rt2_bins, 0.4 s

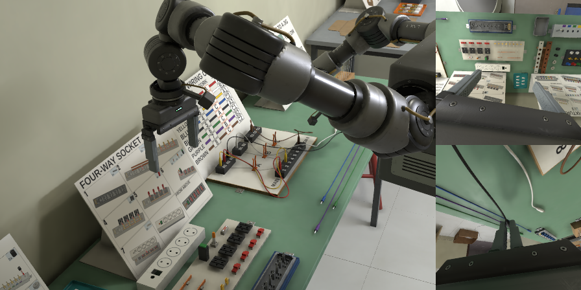R 510 -446 63, -13 -52 -84, 94 -33 5, 8. L 450 470 429, 0 0 -100, 0 100 0, 110. Base. Camera -252 1170 998, 56 -67 -49, -78 -62 -5

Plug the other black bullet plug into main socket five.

0 124 183 170 168 102 108 255 128 128 128 128 128 128 0 128 128 128
